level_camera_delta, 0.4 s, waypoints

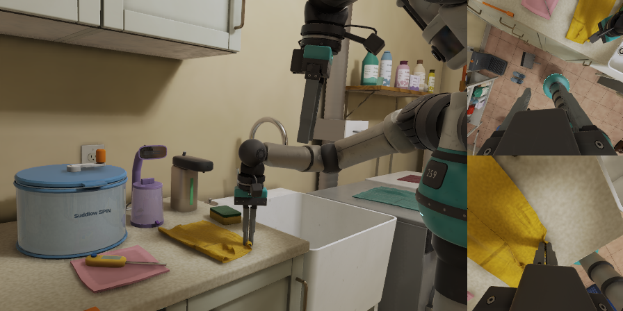R 52 338 885, 0 100 0, 100 0 1, 2. L 123 40 597, -9 100 2, 31 1 95, 59. Camera 352, 1 13 99, 100 -4 0

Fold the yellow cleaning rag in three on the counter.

R497503500500500497498 L499500500
